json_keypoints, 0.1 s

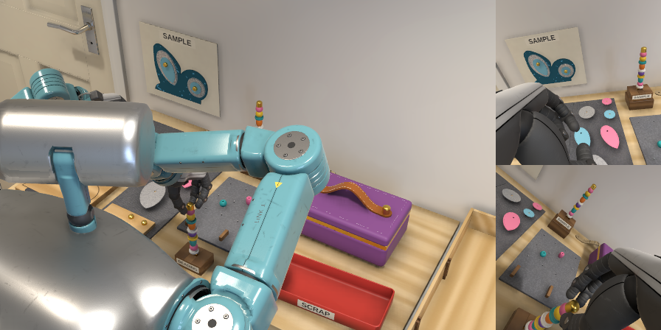R 426 60 173, 0 0 -100, 98 -20 0, 17, tips 15 31 124, 24 63 125, 6 63 125. L 512 281 220, 18 -47 -87, -94 -35 0, 10, tips 18 -29 106, 18 -65 108, 6 -44 74. Base. Camera -341 -551 1026, 68 41 -61, 52 -85 0
{"right": {"points": [425.9, 60.4, 293.0, 407.6, 64.1, 173.0, 444.3, 56.7, 173.0], "thumb": [14.8, 30.6, 123.9], "index": [23.7, 63.1, 125.2], "middle": [6.4, 63.0, 125.2]}, "left": {"points": [490.9, 337.2, 324.2, 497.8, 275.7, 220.3, 526.1, 286.2, 220.3], "thumb": [17.9, -29.1, 106.3], "index": [17.9, -64.8, 107.5], "middle": [6.4, -43.6, 73.8]}, "base": [0.0, 0.0, 0.000]}

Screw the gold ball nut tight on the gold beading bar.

{"right": {"points": [425.5, 59.0, 293.0, 407.6, 54.1, 173.0, 443.7, 63.9, 173.0], "thumb": [14.9, 30.4, 123.9], "index": [23.6, 62.6, 125.2], "middle": [6.3, 62.6, 125.2]}, "left": {"points": [491.3, 337.4, 323.8, 498.2, 276.0, 219.9, 526.4, 286.5, 219.9], "thumb": [17.8, -28.6, 106.7], "index": [17.9, -64.8, 107.4], "middle": [6.4, -43.6, 74.0]}, "base": [0.0, 0.1, 0.000]}
